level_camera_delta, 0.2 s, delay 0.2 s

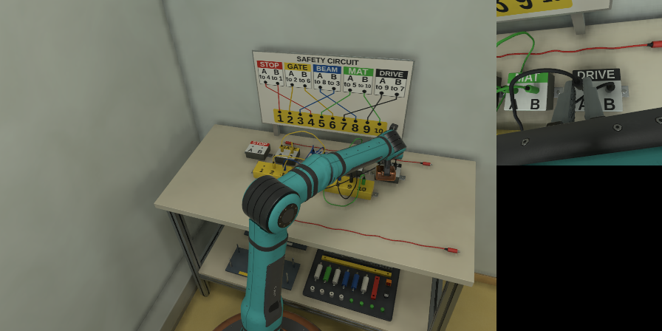R 389 1042 1166, 14 77 63, 98 0 -22, 12. Base. Camera 1150, -9 66 75, 99 14 0

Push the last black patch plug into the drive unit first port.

R500505500500501500488 B500500500
